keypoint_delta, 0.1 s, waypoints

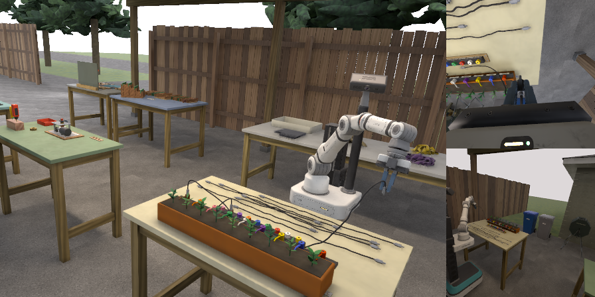R 650 477 1175, -26 93 -27, 78 3 -63, 14. Base. Camera 816, 2 29 96, 100 -6 0

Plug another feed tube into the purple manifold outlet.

R503462514504487460486487482
